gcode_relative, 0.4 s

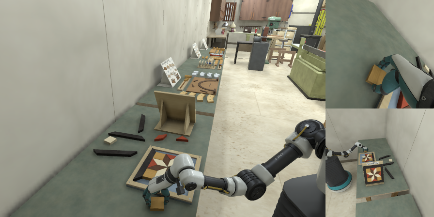R 703 -217 22, 0 0 -100, 97 -23 0, 53, tips 15 12 124, 24 79 125, 6 79 125, -10 40 61, -21 40 55. Base. Camera 812 349 745, -20 -88 -43, -98 21 1

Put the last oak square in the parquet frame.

G91 G1 X-2.4 Y-0.9 Z23.6 A0.1 B0.1 C-0.5 S38.0
M100 (middle) 0.0 0.1 1.0
M100 (ring) -0.3 1.0 -2.6
M100 (little) -0.5 0.6 -2.3
